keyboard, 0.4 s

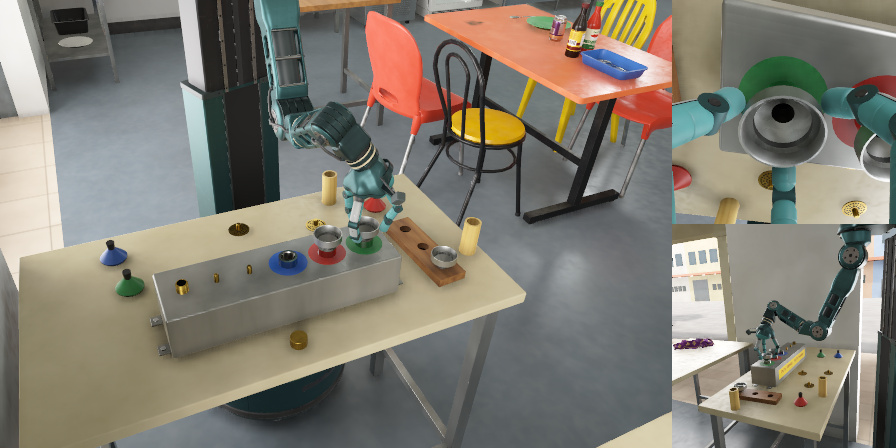R 81 686 930, 0 100 0, -100 0 -8, 59, tips 0 -38 152, 32 19 152, -32 19 152. Base. Camera 831, 2 59 81, 100 -3 0

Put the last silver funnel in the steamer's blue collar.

> d5 r28 w1 z12 thumb 0 -3 0 index 3 2 0 middle -4 2 0
